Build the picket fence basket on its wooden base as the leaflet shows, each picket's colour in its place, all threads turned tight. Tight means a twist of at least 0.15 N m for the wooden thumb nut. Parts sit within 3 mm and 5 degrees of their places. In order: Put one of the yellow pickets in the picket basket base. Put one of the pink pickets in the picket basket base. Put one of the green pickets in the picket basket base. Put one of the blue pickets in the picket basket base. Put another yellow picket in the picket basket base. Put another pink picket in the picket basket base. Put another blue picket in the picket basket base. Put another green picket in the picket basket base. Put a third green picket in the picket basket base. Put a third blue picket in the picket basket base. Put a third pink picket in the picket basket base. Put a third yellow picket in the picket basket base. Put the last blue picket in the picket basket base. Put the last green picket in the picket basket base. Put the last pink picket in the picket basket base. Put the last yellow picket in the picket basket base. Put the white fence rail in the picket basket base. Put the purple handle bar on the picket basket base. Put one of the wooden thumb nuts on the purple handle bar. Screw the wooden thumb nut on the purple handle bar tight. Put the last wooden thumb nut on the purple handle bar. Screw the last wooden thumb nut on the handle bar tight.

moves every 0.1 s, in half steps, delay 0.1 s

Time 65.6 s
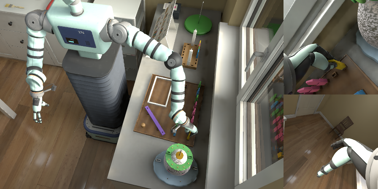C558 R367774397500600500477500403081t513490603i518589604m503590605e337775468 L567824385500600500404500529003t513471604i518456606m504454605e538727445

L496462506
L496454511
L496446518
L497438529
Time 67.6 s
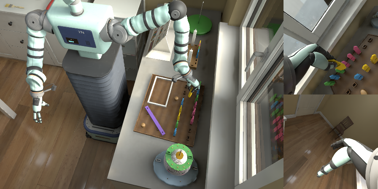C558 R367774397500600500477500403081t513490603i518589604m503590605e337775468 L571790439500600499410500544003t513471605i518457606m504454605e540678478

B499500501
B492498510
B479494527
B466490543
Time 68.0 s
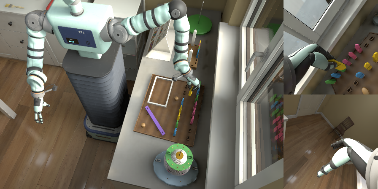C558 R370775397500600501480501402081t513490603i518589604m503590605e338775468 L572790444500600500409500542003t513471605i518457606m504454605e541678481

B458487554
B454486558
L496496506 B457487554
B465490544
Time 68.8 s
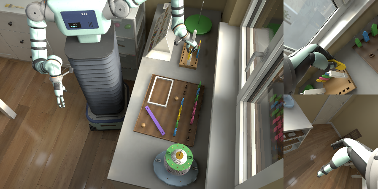C558 R391774419500600500503500400081t513490603i518589604m503590605e345774478 L577789512500600499402501520003t513471605i518457606m504454605e538679540

hold
hold
hold
Lt503487495m500503499
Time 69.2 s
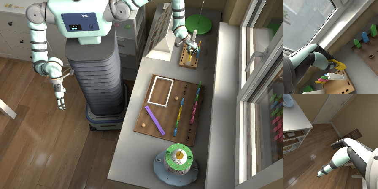C558 R392774418500600500503500400081t513490603i518589604m503590605e345775478 L577790510500600500402500520003t513471605i518457606m504454605e538678540

hold
hold
L516492488
L534486487500502502500
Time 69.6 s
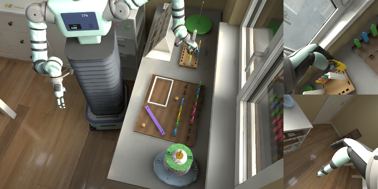C558 R392774418500600500503500400081t513490603i518589604m503590605e345775478 L578790510500600500402500520003t513471604i518457606m504454605e538678540

L559488489501504506500
L583494497502508510500
L595502513501512512500
L591510532499514513500
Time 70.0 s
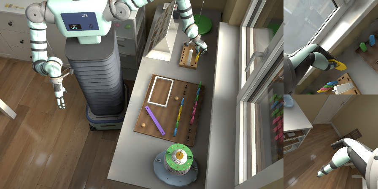C558 R391774418500600500503500400081t513490603i518589604m503590605e345775478 L590788508495600501403495523003t513471604i518457606m504454605e540680536

L565518546500510508500
L538524553500506502500
L521526551500504500500
L506528546499502496500
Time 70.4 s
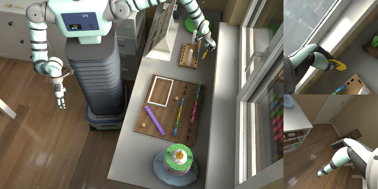C558 R392774418500600500503500400081t513490603i518589604m503590605e345775478 L606794518488599501406488531003t513471604i518457606m504454605e544690535

L495530544500498492500
L489534543500496490500
L483538545500496490500e510530479
L474544540500496490500e510536492
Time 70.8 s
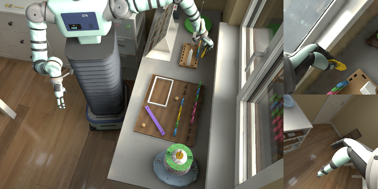C558 R391774418500600500503500400081t513490603i518589604m503590605e344775478 L605802527493600500405493530003t513471604i518457606m504454605e546696531

L467550538500494490500
L469544527500494492500
L475536516501498494500
L483532508e504530499
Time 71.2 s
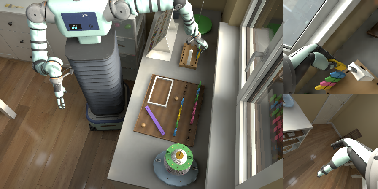C558 R392774418500600500503500400081t513490603i518589604m503590605e345775478 L599813534499600499404499527003t513471604i518457606m504454605e548703529

L490524502e503524503
L494510501500498500500
L496500501
hold
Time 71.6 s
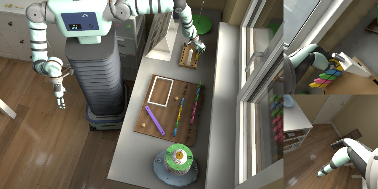C558 R392774418500600500503500400081t513490603i518589604m503590605e344775478 L598818535500600500404500526003t513471604i518457606m504454605e548708529

hold
L498496502500498498500
L499498504499492496500
L499502506497488495500
L499502506496486493500
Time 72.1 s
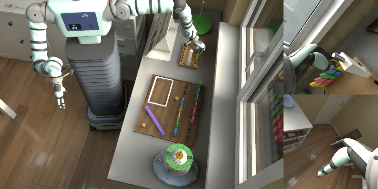C558 R392774418500600500503500400081t513490603i518589604m503590605e344775478 L598818535501600499403501523003t513471604i518457606m504454605e548708529

L497502507497486495500
L497504505
L498506502
L498508502
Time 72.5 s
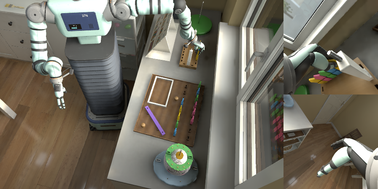C558 R392774418500600500503500400081t513490603i518589604m503590605e344775478 L598819536505600497401505515003t513471604i518457606m504454605e549710528

L498508500
L498508500
L498508500
L498506500
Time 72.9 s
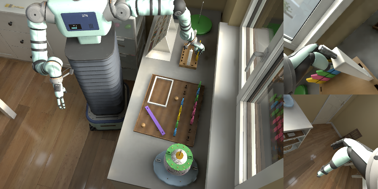C558 R392774418500600500503500400081t513490603i518589604m503590605e344775478 L598822536505600497401505515003t513471604i518457606m504454605e549713527

L497504503
hold
hold
L498490500
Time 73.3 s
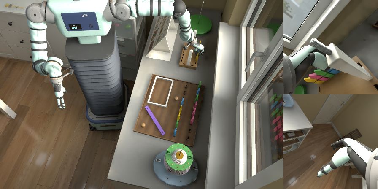C558 R392774418500600500503500400081t513490603i518589604m503590605e344775478 L598824536505600497401505515003t513471604i518457606m504454605e549715527

L498486500
hold
L498494500
hold
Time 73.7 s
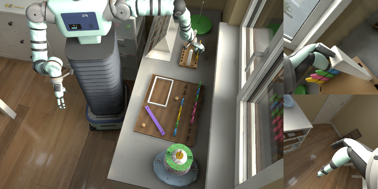C558 R392774418500600500503500400081t513490603i518589604m503590605e344775478 L598822536505600497401505515003t513471604i518457606m504454605e549713527

hold
hold
L498500502
L498506502
L498506500
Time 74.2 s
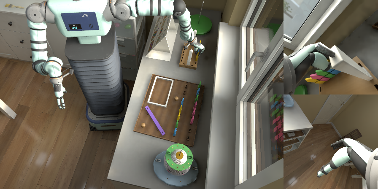C558 R392774418500600500503500400081t513490603i518589604m503590605e344775478 L598822536505600497401505515003t513471604i518457606m504454605e549713527

hold
hold
L498496502t501491497i499506498m500502499
L498494502t500497500i500502500m500501500
Lt500501500i500499500m500499500
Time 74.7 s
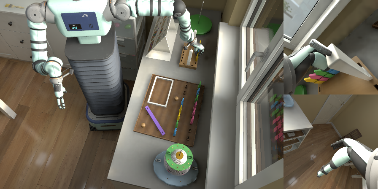C558 R392774418500600500503500400081t513490603i518589604m503590605e344775478 L598824536505600497401505515003t513471604i518457606m504454605e549715527

Lt500501500i500498501m500498500
Lt501501500i500497501m500498500
L498494500t501502500i500496501m500497500
L498478500t500505500i500490501m500494500
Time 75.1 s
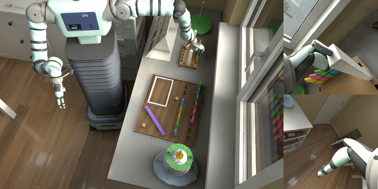C558 R392774418500600500503500400081t513490603i518589604m503590605e344775478 L598823536505600497401505515007t512473605i518455606m504453605e549714527

L498462500t500510500i499486499m500490500
L500448502t500507500i499488499m500491500
L506440499t500503500i500491499
L528434488498502500500i500497499
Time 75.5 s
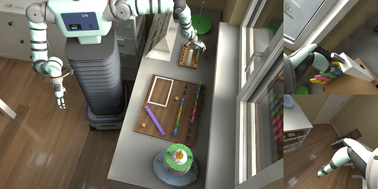C558 R392774418500600500503500400081t513490603i518589604m503590605e344775478 L598818536505600497401505515022t513479605i518446607m504445605e548707529

L550432475494502501500
L560440457493502504500i500501499
L562452436491502504500
L553458421488504502500
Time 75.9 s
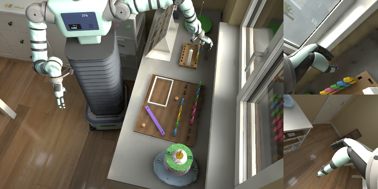C558 R391774418500600500503500400081t513490603i518589604m503590605e344775478 L608803530503600494401504516027t513481605i518441606m504441605e547698531

L537460412488504502500
L521466406488504502500
L510470402486504503500
L499474400486504503500
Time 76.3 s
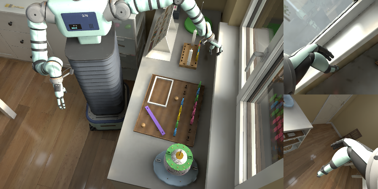C558 R392774418500600500503500400081t513490603i518589604m503590605e344775478 L617795510500599486402503519027t513481605i518441605m504441605e547698530

L491478400486504503500
L481486400485504505500
L473490401485504505500
L467494403487506505500
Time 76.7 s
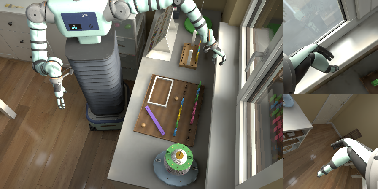C558 R392774418500600500503500400081t513490603i518589604m503590605e344775478 L616791487497597476402502521027t513481605i518441605m504441605e547699527

L459502404487506505500
Re502500500 L454506408484504503500
L450512408486504503500
L451514412486502503500
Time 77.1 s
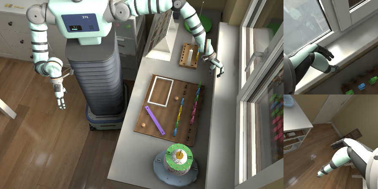C558 R391775418500600500503500400081t513490603i518589604m503590605e345776478 L608792465492594467403500525027t513481605i518441605m504441605e547703524

L445528416486504503500
L446528417486504503500
L444532420489504504500
L441538425489502504500
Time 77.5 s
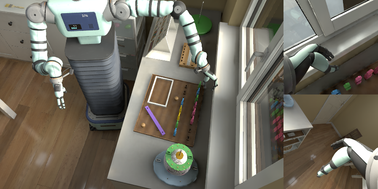C558 R392774418500600500503500400081t513490603i518589604m503590605e345775478 L596798445489590458404501527027t513481605i518441605m504441605e548712519

L440542429490502502500
L444546438494502501500e486562464
L450546449496502501500e483558461
L467542468e484550471
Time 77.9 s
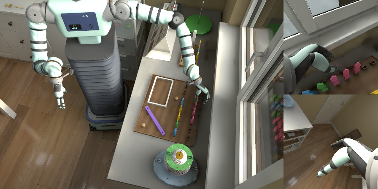C558 R392774418500600500503500400081t513490603i518589604m503590605e345775478 L584808429486587453404500529027t513481605i518441605m504441605e546726512

L483532485e486538483
L491516496e492522491
Le497508497
hold
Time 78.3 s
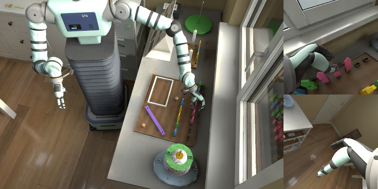C558 R392774418500600500503500400081t513490603i518589604m503590605e345775479 L579815424485587453404500529027t513481605i518441605m504441605e543734508

hold
hold
L497516503498500500500t500496500i500503500m500503500
L495534505t500493500i500505500m500506500
L497534505498498498500i500505500
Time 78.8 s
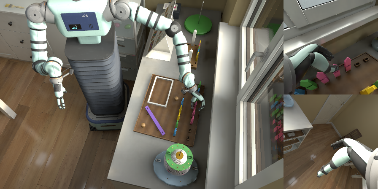C558 R392774418500600500503500400081t513490603i518589604m503590605e345775479 L579817424485587452404500530026t513480605i518442605m504441605e543735507

L498528502t500494500i500506500m500506500
L498514500t500494500i500506500m500506500
L496502501t500494500i500506500m500506500
Lt500494500i500506500m500506500
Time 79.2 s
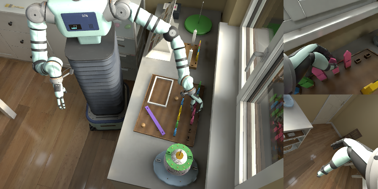C558 R392774418500600500503500400081t513490603i518589604m503590605e345775479 L579824424486586451404500529011t513472605i518449606m504449606e540742506

L498496502t500494500i500506500m500506500
Lt500497499i500504499m500501499
Lt500493497m500502498
L498498502t501488495i499505497m500503498
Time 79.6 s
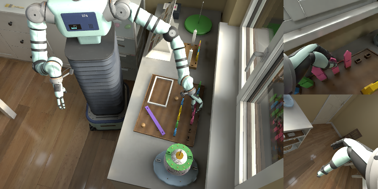C558 R392774418500600500503500400081t513490603i518589604m503590605e345775479 L579824424486586451404501529004t513470606i518453606m503453606e540742506

Lt501486495i499507497m500504498
hold
L497494503t501488496
L497482503
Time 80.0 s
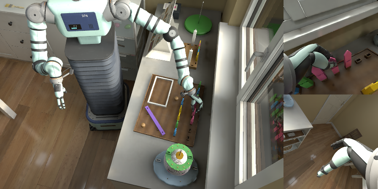C558 R392774418500600500503500400081t513490603i518589604m503590605e345775478 L579824424486586451404501529003t513468605i517453606m503453605e540742506

L498466502i500508497
L501456504
L506448507500502500500
L518438517e519442510
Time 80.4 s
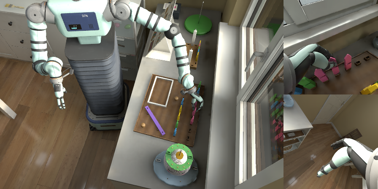C558 R392774418500600500503500400081t513490603i518589604m503590605e345775479 L579819424486586451404501529003t513468605i518453605m503453605e542738508

L532430528500504500500
L546426543498508500500
L557430557498512500500
L562440573498514500500
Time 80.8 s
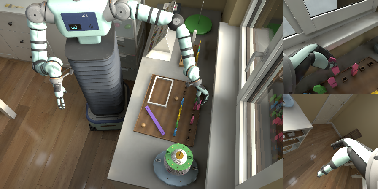C558 R392774418500600500503500400081t513490603i518589604m503590605e344774479 L586805430485586451405501532003t513468605i518453605m503453605e547724513

L561452583496514501500
L552470591496512501500
L544486599498512498500
L535502605500508498500
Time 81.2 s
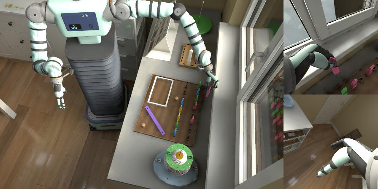C558 R392774418500600500503500400081t513490603i518589604m503590605e344774479 L600795447480585451409502541003t513468605i518453605m503453605e548714521

L523514608498504500500
L508524607
L500530606500496500500
L491534604502490500500
